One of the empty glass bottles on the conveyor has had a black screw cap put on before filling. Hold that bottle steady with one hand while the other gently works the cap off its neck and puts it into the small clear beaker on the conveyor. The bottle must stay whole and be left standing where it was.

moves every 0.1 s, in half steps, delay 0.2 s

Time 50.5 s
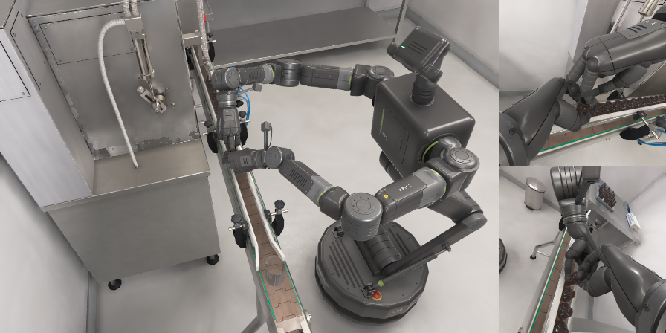C546 R480719486500600499505499400004t498537620i520543618m505568627r490543556l478542551e530696559 L480729486480559578597500525023t516468623i524432626m505429626r490457556l478458551e564699394

R500496500t506490502i499517504m500505498r500498502l500499502
R502492501t512485503i500523506m501507497r500499504l500499503 Lt503467484i496524491m500520492
R504488499t515486503i501531507r500498507l501497504
R505486498t510493502i502533505l501499505
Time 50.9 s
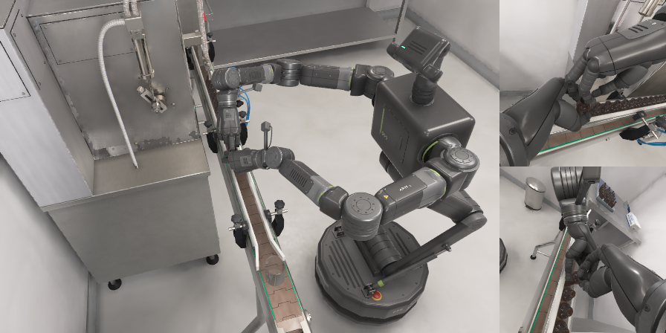C546 R480719486500600500505500400020t503529622i520552619m505576626r490542558l478541552e530696559 L480729485480559578597500525023t516468623i524431626m505428627r490457556l478458551e565699393

R506488496t506498501i502530503r500500504
R503492497500504500500i503506501m500498500r500500502l500500503
R501496498500516500500i502491501r500500502
R498500499500528500500t501500500i501486500m500499501l500500502 Lt502470487i499520493m500519493
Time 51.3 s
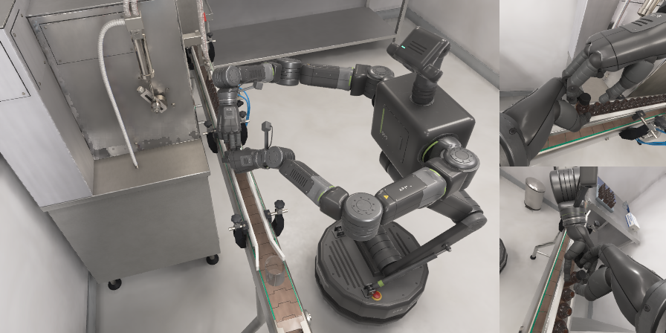C546 R481717486500600500504500400043t514522624i522585625m506575624r490541564l479539557e530695559 L480729486480559578597500525023t516468623i523432626m506429626r490457556l478458551e565699393

R498502499500530500500i500491500 Lt500477492i499516495m501515495r500499499
R498502499500524500500r500499501 Lt501475490i499513496m500516494
R498500499502514501500 Lt502471487i498515495m500518493
Rr500499501 Lt503467484i498516494m499520492
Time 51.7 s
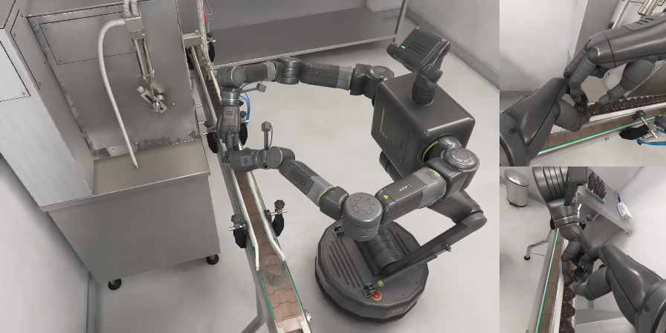C546 R480718486500600499486499401035t515522624i523572625m507573625r490541565l478539559e531696562 L480729486480559578597499525020t514468623i523437624m507429626r490457556l478458551e565699394

Rm499502501
Rm498503501
Lt504468485
R501500498500512500500i500499500m499500500
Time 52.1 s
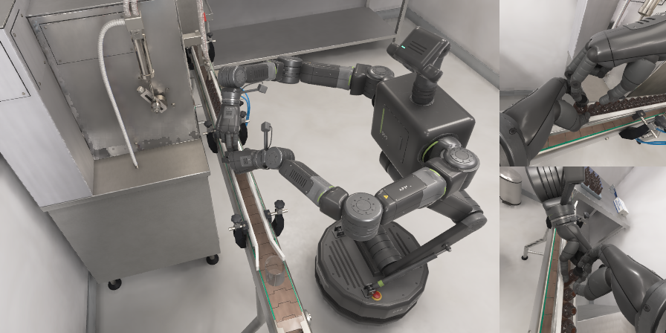C546 R480718486500600500484500401035t515522624i523572625m507573625r490540566l478539559e531695563 L480729486480559579597499525016t514465622i523441623m507429626r490456556l478458551e565699394

R501502498500530500500t501506499i500496499m499497499r500500499l501500499e508494520 Li499509497m499523490
R502504501502556501500t500501500i500499500m500499500r500501500l501500500
R502504501502582501500t500504499i500498499m500499500
R503504497500598500500t500498500i500501500m500501501r500500501
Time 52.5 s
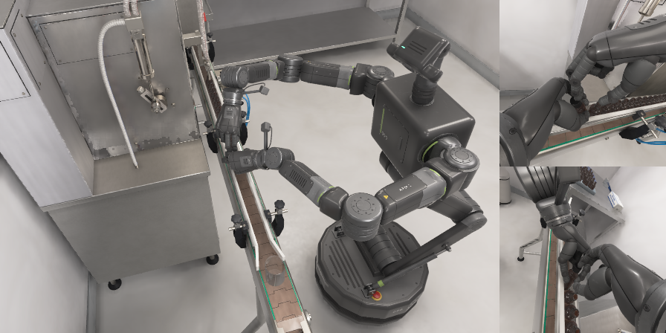C546 R480718486500600500459500409030t515525624i523569625m506570624r490540566l479539559e532694566 L480729486480559579597499525015t514465622i524442623m507429626r490456556l478458551e565699393

R503502497500604500500t500502500i500499500m500500501r500499500
R503504499501606498500t501507499i499496500m500497500r500500497l500500498 Lt504469486i498511497m498526489
R503504499503610499500t501513497i499494499m500494498r500500497e488466455 Lt504472488i498509497m499524490
R501502496502614501500t500497501i500503501m500501500r500500501l500500501 Lt505469486i498510497m499526489
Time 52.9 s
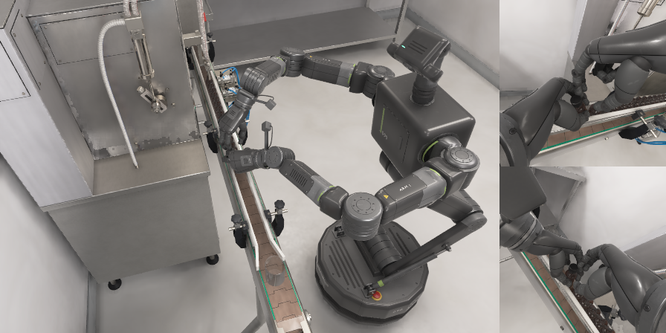C546 R480719486501600499409500460023t516529623i523566624m507569625r490540565l479539558e533690568 L480729486480559578597500525014t515464622i524443623m505428626r490456556l478458551e565699394

R501498496502614501500t499492502i501507502m500503501r500500502l500500502 Lt503473488i498508497m501525490
R503500497500616500500i501509502e481478400 Lt502480492i499504499m500521492
R503502497501616498500i501509501e490462397 Lt501477490i498507498m500523491
R503500497503606499500i500502500e501442396 Lt502489495i498509497m499504499
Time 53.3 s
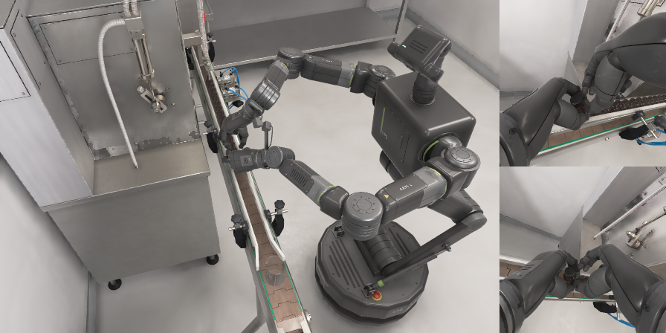C546 R480719486500600499404500527030t515525624i524570626m507570625r490540566l479539560e530684553 L480729486480559578597500525000t516452618i523445623m506444621r490456556l478458551e565699394

R503498497502566501500t502498500i500498500 Lt503487494i498511496m499504499
R504496499502526501500t502497500i500497500 Lt500514507i501497502m500494505r500503511l501503509
Lt500510506i501499502m501498504
Rt502497501 Lt500508505i501501501
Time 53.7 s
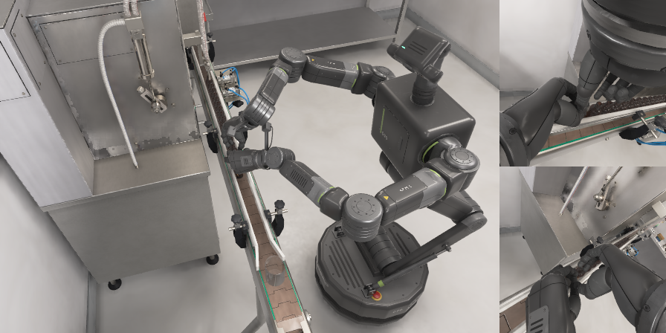C546 R480720485500600500428500570030t514525624i524571626m507570625r490540566l479539560e530677540 L480729485480558579597500525000t515452619i523445624m505444622r490458557l478459552e565700393

Rt502497501 Lt500499502i501504500m500503501
Lt500502500i500505500m500504500
R503498499 Li500504500m500505500
Li500503500m500505500
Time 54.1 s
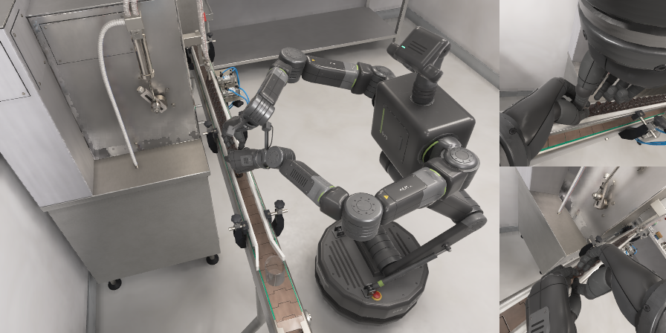C546 R480720486500600500428500570031t516524624i524570626m507570625r490540566l479539560e530677540 L480729486480559578597500525000t514460625i524447625m506445625r490459566l479461560e565699393

Rt499498500 Lt502486496i499505498m500504498r500500499l500499499
Rt499500500 Lt504472489i497510495m499509494r500500497l501500498
Lt506462480i495516491m499514490l501500497
Rt497500500 Lt504473486i497511494m499510493r500500497l501499497
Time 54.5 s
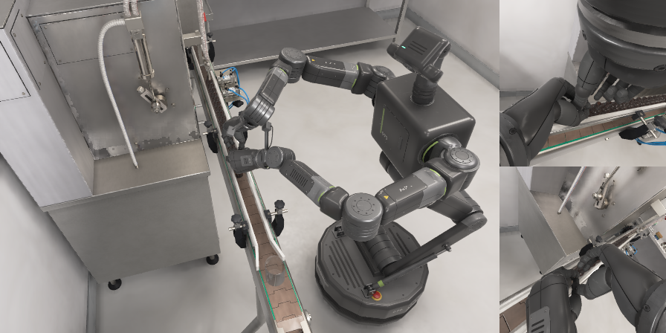C546 R480720485500600500428500570032t517524625i524570626m507570625r490540566l479539560e530677540 L480729486480559578597500525000t515456623i523450625m506449624r490459565l479461559e565700394

Lt503483492i498508496m500506496r500500497l501500497
Rt496498500 Lt502493497i499502499m500501499r500500497l500500498
Rt495498500 Lt501502500i499499501m499498501r500500497l500500498
Lt501503500i499498500m499497501r500500497l500500498
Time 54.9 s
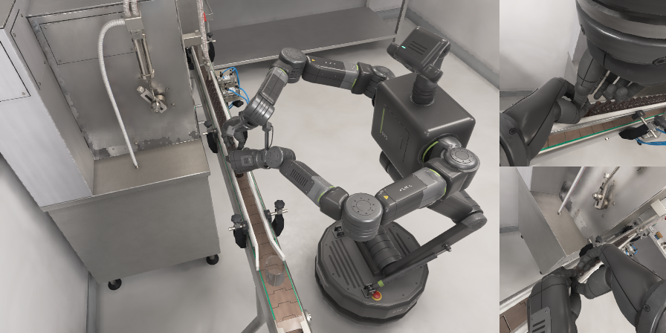C546 R480719485500600500428500570030t517525624i524570626m507570625r490540566l479539560e530677540 L480729486480559578597500525000t515454622i525450624m506448624r490459561l479461555e565700394

Rt495498500 Li500499500m500498501r500499497l500499498
Rt496498500 L503496499t501500500r500499499l500499499
Lt502491497i499504499m500504499r500499501l500499501
Rt497498500 Lt503477490i497511496m500510495
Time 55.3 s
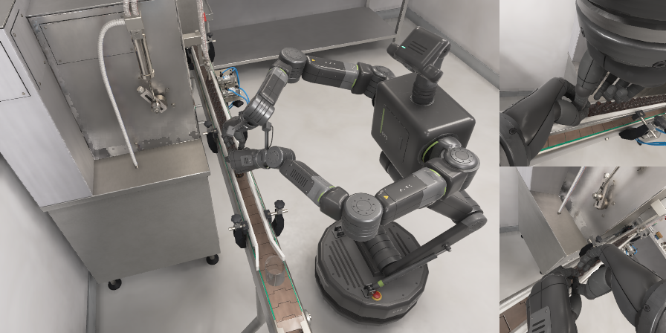C546 R480720485500600500428500570031t515524624i524570626m507570625r490540566l479539560e530677540 L480729486480559578597500525000t515458623i524447625m505445625r490459558l479460553e565700394

Lt500507502i500501501m501503501r500501507l500501507
Lt501504501i500499500m500498501r500501505l501501504
Rt497497500 Lt501503501i499500500m500499501r500500502l501501502
Lt501498499i499501499r500499498l500500498
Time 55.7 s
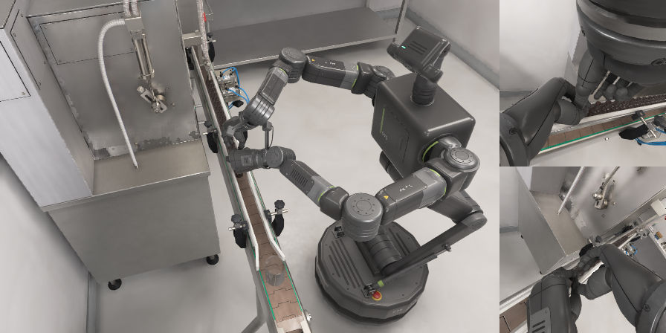C546 R480720485500600500428500570031t514524624i524570626m507570625r490540566l479539560e530677540 L480729486479559578597500525000t515459623i524449626m506448625r490460564l479461558e565700393

Rt499498500 Lt502483493i498508497m500507496
Lt504470485i496515493m499514492r500500497l500500498
Lt505466481i495517491m499516490r500500497l501499498
Lt504476488i497512495m498510494l501499498
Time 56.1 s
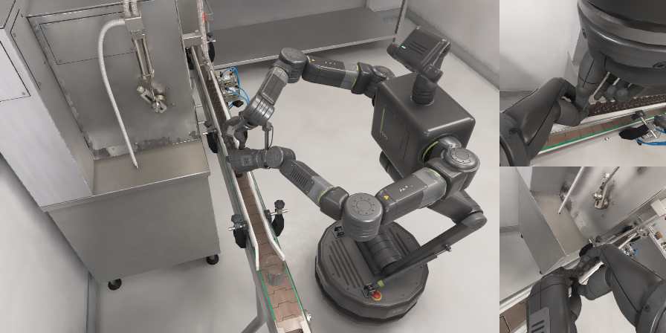C546 R480720485500600500428500570032t514524624i524570626m507570625r490540566l479539560e530677540 L480729486480559578597500525000t515455622i523451624m508450624r490459561l478461556e565700393

Rt499498501 Lt503485493i498507497m497506497r500500497l501499498
Lt503495497i498502499m500502499r500499497l500499498
Rt498497501 Lt501507502i499495502m502496502l500500498
R504498501t497494500i500502500m500502500 Lt502500500i499500500m501499500l500500498
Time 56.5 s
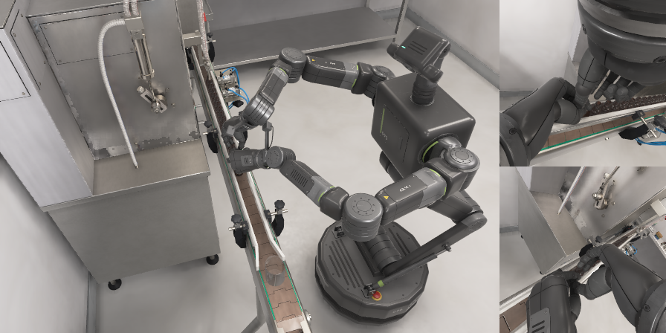C546 R480719485500600500429500570031t516525624i524570626m507570625r490540566l479539560e530677540 L480729486480559578597500525000t515450620i524453624m504451623r490459558l479459553e565700393

R504486501t497487500i500508500m500508500e503486497 Lt501510503i501492502m501491502r500501501l500500501
R504472499t498480499i500513500m500513500e508470496 Lt500531506i503475503m501472504l501502503
R503468497t498475499i500515500m500515500e511466493 Lt500544505i502463502m501460503r500501507l500501505
R503474499t500482499e509472493 Lt500541502i499468500r500501505
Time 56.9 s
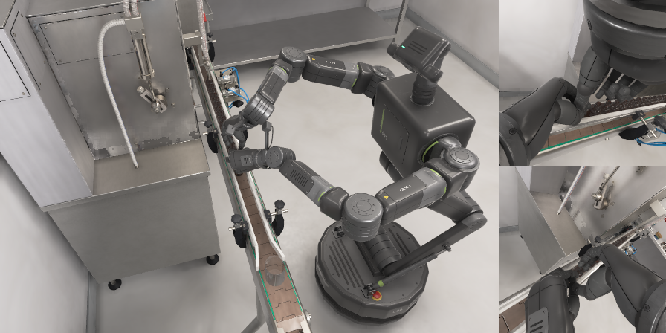C546 R480717486500600500428500570048t514515625i524577626m507577626r490540566l479539560e531674540 L480728486479559578597500525002t515459622i525443627m505441625r490459558l479460553e565699393

R503486499500494500500t501492500e506482500 Lt500526498i498480497m501483498l500500503
R503494499500488500500t502496500e504490508 Lt500515498i497492498r500500502
R503490499499480502500 Lt500509498i499497499r500500502l500500502
R504494499500472500500t502498499 Lt501505499
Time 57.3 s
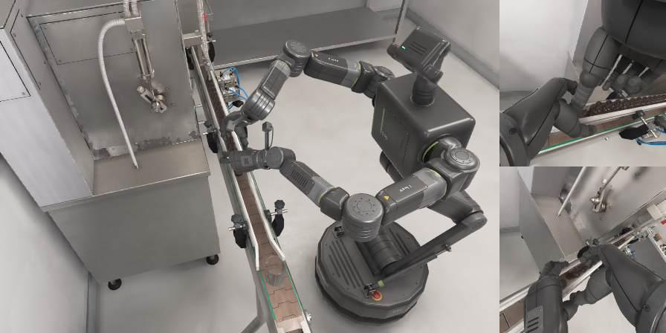C546 R480714485500600500426500567070t514503624i524587626m507587625r490540566l479539560e532670540 L480728485480558578597500525076t515501624i524410626m506410625r491460564l479461558e565699393

R503494499500468500500t501498499 Lt500501500r500500502l500500502
R503494499500466500500t500498499 Lt500497501
R503494499500466500500t499499500e506496532 Lt499496501
R503494497500466500500t499500500 Lt500495501
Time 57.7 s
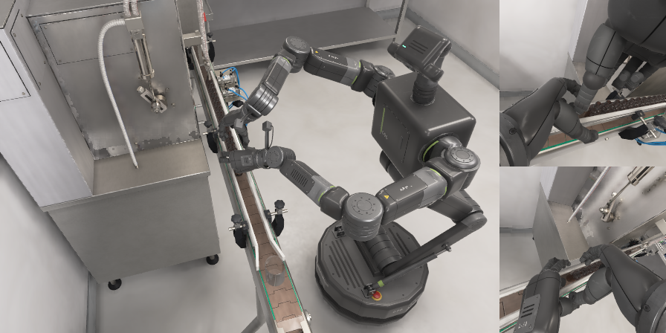C546 R480713485500600500412500547070t516503624i524587626m507587625r490540566l479539560e533670546 L480729486480559578597500525080t515504623i524409626m507409625r491460566l478461560e565699393

R503494499500466500500t499502501 Lt500495501
R503492497498464499500t499503501
R503494499498464499500e499516532
R503494499500466500500t500502500
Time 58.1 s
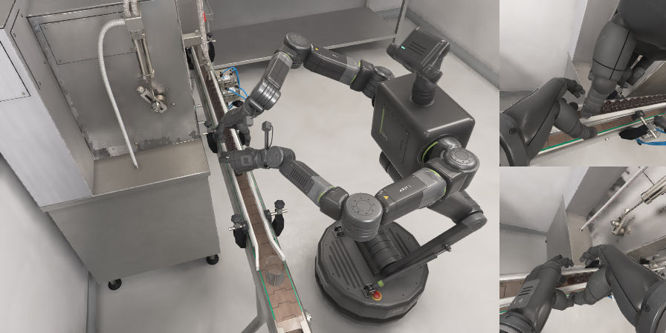C546 R480712485500600500404500527069t515504624i524587626m507587625r490540566l479539560e534669552 L480729486480559578597500525075t515499624i524409626m507409625r491460566l478461560e565699393

R503494499500466500500
R503496499500466500500
R503496499500470500500 L503494491
R503496499500476500500 L507490479
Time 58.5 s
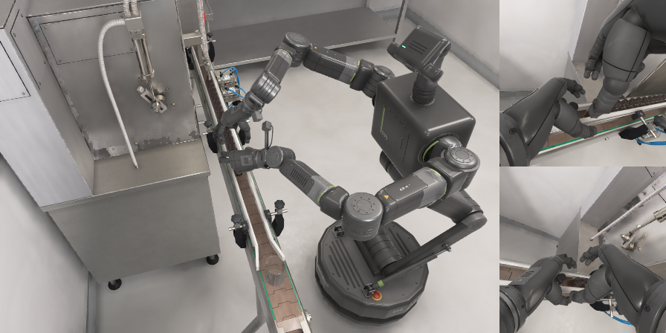C546 R480712485500600500400500500067t515506625i524587626m507587625r490540566l479539560e534672558 L480729486480559578597500525074t515498625i524409626m507409625r491460566l478461560e565699394

R503494497499482502500 L512486462
R503496497499490502500 L514484448
R504498495500494500500 L515484440
R503500491500496500500 L517486436
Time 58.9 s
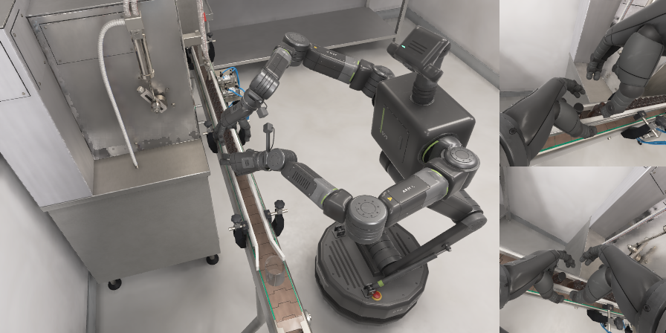C546 R480711484500600500401500489067t515506625i524587626m507587625r490540566l479539560e534673561 L482726478480559578597500525074t515498625i524409626m507409625r491460566l478461560e568698388

R505500485500494500500 L518488437
R507504481500492500500 L520490437
R507508481500492500500 L518494445
R504512482500492500500 L514496456
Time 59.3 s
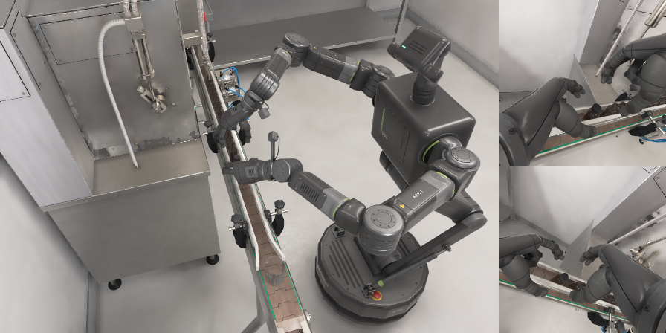C546 R481712481500600500401500484067t515506625i524587626m507587625r490540566l479539560e534674559 L486724465480559578597500525074t515498625i524409626m507409625r491460566l478461560e574696379

R503516486500492500500 L510496472
R503518491500490500500 L508496484
R504518495500492500500 L505498493
R503514499500494500500
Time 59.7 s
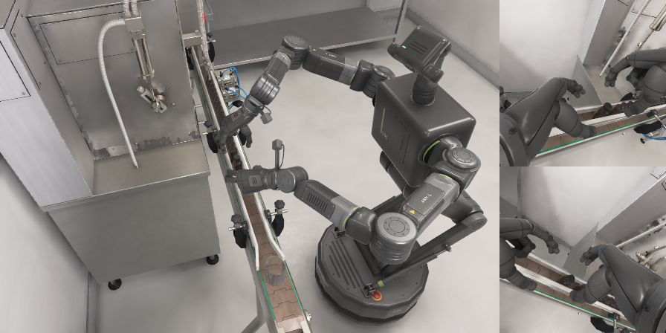C546 R481716479500600500402500479067t515506625i524587626m507587625r490540566l479539560e533676558 L487724459480559578597500525074t515498625i524409626m507409625r491460566l478461560e579695374

R502510501500496500500
R502504501500496500500
hold
hold
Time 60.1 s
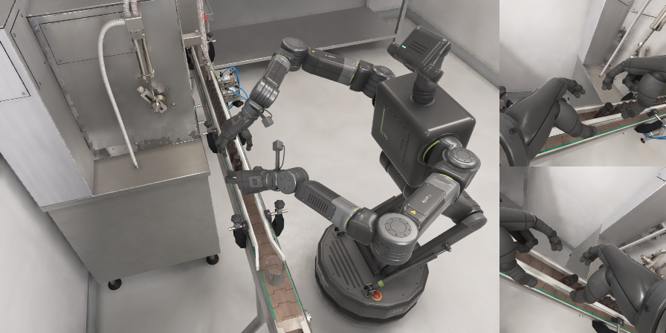C546 R481718478500600501403500475067t515506625i524587626m507587625r490540566l479539560e533677559 L487724459480559578597500525074t515498625i524409626m507409625r491460566l478461560e579695374

hold
hold
R502500501
R501500503
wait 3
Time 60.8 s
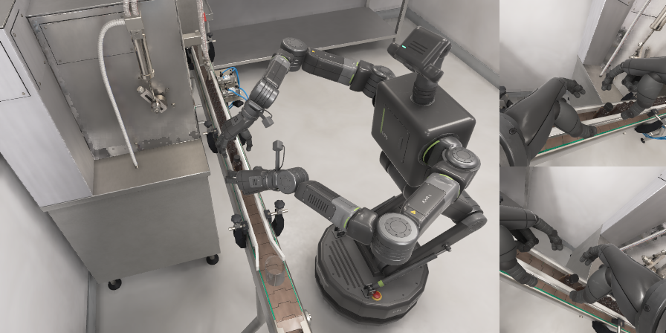C546 R481719479500600501403500475067t515506625i524587626m507587625r490540566l479539560e533678559 L487724459480559578597500525074t515498625i524409626m507409625r491460566l478461560e579695374

R504500501499506502500t500505500i500496500m500494500
R504502501499512502500t500510500i500491500m500489500e500492494
R502506501500522500500t500511500i500490500m500488500
R502510501500528500500t500511500i500489500m500488500
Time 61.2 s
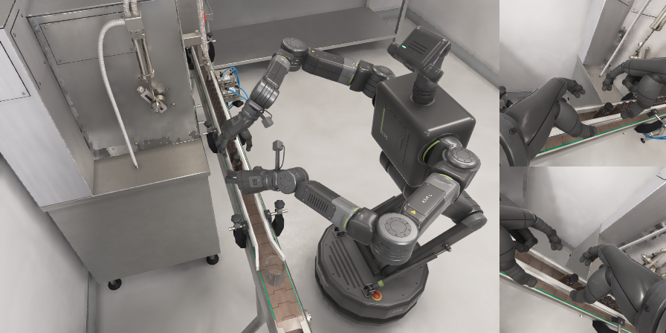C546 R481719479500600500402500479058t515510625i524584626m507582626r490540566l479539560e533677559 L487724459480559578597500525074t515498625i524409626m507409625r491460566l478461560e579695374

R502512501500534500500t500510500i500487500m500488500
R504514501500536500500t500510500i500487500m500487500
R501514503500536500500t500510500i500488500m500494500
R502514501500536500500t500510500m500494500
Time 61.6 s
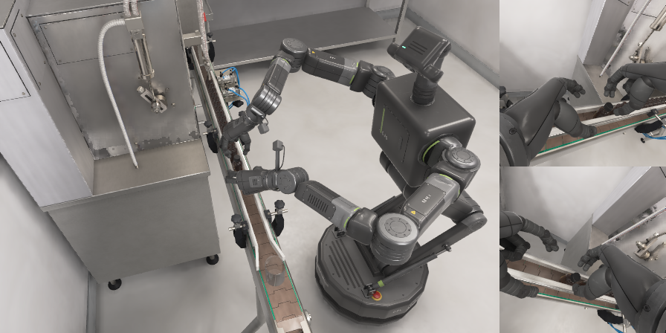C546 R481722479500600500400500501030t515523625i524568626m507567626r490540566l479539560e532677554 L487724459480559578597500525074t515498625i524409626m507409625r491460566l478461560e579695374

R502514501500536500500t500504499i499495499m500496499
R504512501500536500500t501515495i498490497m499489496r500500498l500500498e496496464
R504512501500532500500t500501500i500498500m500499500r499500500l500499500
R504512501500526500500t501507499i500496499m500497499r500500499l500500499
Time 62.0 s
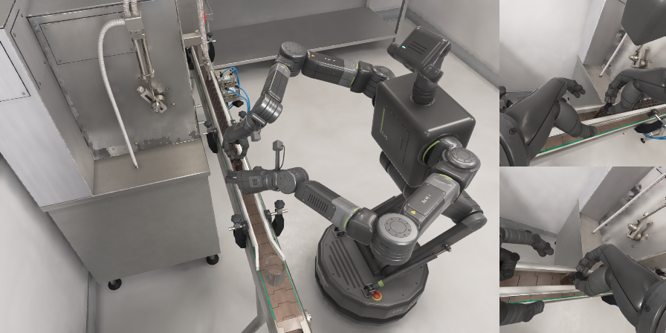C546 R481725479500600500404500526015t515531624i523560625m506561625r490540566l479539559e531677548 L487724459480559578597500525074t515498625i524409626m507409625r491460566l478461560e579695374

R504514501501516498500r500500499l500500499 L502498501
R502512501501510498500t502508498r500500497l501501498
R504512501t502510498i499496499m500495499r500500497l501500497
Rt502511497i499495499r500500497
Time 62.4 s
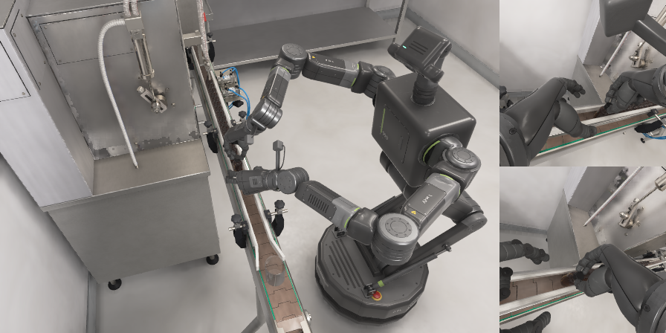C546 R481725479499600499408500540015t514531624i524560625m507562625r490540563l479540557e530676545 L487724459480559578597500525074t515498625i524409626m507409625r491460566l478461560e579695374

Rt502512496m499494498r500500497l500500498
Ri498494498r500500497l500500498
Rt502510497i498495498m500495498l500501498
R502508501501496498500r500501497l501501498 Lt500495500i500505500m500506500
